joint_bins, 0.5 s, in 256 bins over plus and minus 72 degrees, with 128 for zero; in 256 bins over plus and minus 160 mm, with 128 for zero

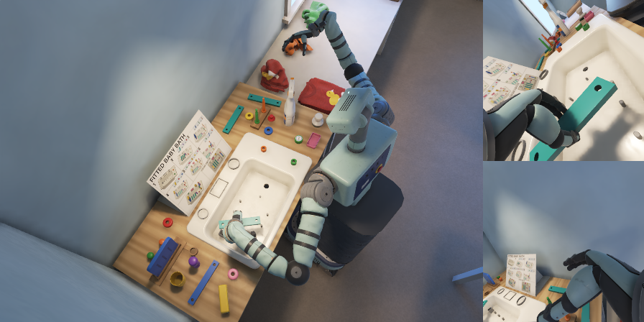R joints 69 49 3 77 136 -111 75, 550 -215 461, -30 83 -47, 94 35 0, 81, tips 12 -9 103, 18 88 104, 3 89 106. L joints -45 64 44 116 129 -76 -34, 256 482 121, 0 0 -100, -73 68 0, 31, tips 13 -16 105, 17 -60 105, 3 -60 105. Torso joints 225. Base. Camera -157 727 1597, 38 -28 -88, -71 -70 -8

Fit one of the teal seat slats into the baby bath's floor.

128 128 128 128 128 128 128 255 128 128 128 128 128 128 128 128 128 146 132 104 109 141 109 93 50 128 128 128 128 128 128 128 128 128 128 128 128 128
